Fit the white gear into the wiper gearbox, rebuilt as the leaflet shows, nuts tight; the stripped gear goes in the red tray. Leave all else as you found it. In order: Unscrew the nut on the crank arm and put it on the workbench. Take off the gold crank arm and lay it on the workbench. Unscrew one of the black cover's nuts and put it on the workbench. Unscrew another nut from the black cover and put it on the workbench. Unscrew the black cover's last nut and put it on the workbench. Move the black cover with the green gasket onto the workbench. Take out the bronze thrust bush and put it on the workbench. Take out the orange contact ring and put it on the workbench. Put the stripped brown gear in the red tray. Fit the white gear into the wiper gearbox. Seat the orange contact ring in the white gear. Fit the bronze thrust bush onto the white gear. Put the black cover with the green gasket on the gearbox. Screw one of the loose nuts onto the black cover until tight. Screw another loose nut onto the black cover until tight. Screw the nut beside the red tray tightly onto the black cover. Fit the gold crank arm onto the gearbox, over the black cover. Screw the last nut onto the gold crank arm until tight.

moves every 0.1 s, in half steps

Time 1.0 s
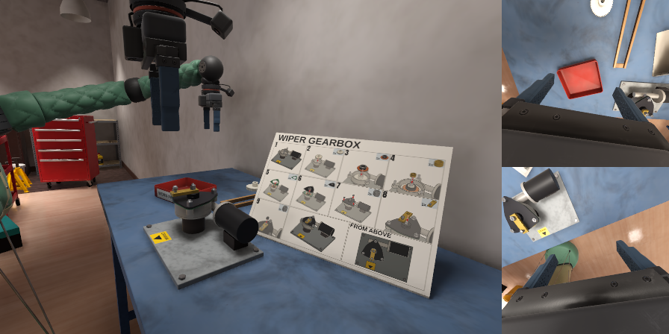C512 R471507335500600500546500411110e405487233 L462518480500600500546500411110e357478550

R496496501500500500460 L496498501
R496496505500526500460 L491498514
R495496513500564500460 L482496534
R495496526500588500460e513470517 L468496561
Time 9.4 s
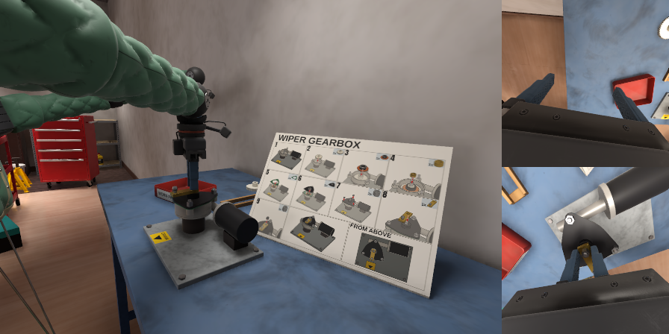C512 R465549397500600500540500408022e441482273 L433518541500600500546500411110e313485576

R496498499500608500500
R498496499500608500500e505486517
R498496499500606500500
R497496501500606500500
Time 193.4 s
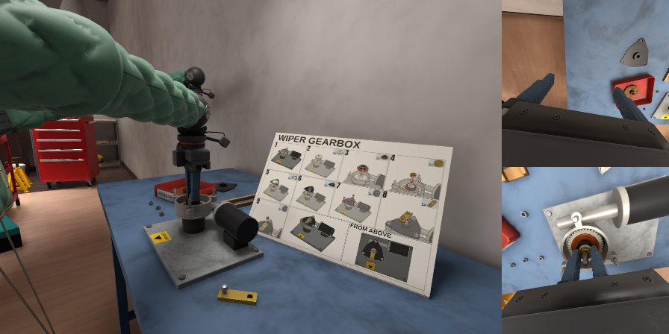C512 R465556397500600500559500420020e442486273 L433518541500600500546500411110e313485576

hold
R496496499498500499514
hold
R497498501500500500500
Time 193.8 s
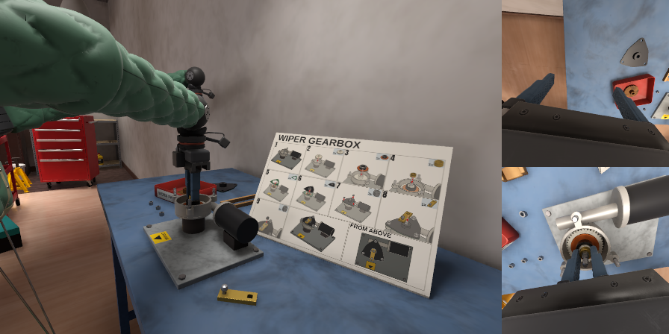C512 R465556397500600500559500420020e442485273 L433518541500600500546500411110e313485576

hold
R498496499
hold
hold
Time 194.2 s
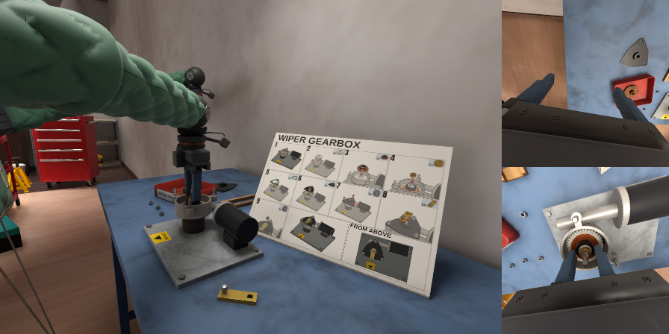C512 R465556397500600500559500420034e442485273 L433518541500600500546500411110e313485576

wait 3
R498498499
hold
hold
R498498499
hold
R498494499
R496480499
R496462499
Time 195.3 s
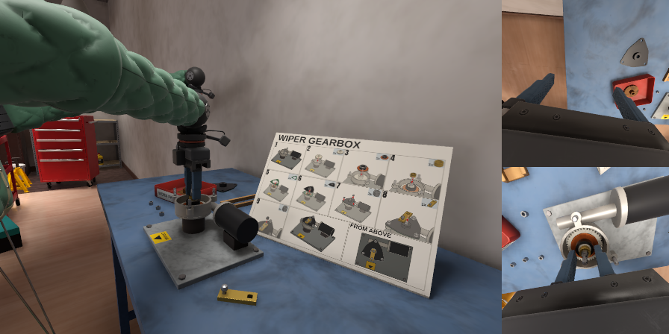C512 R465554397500600500559500420034e442485273 L433518541500600500546500411110e313485576

R497452501
R497444501
R497436501e500478511
R499430502500500500512e501472515
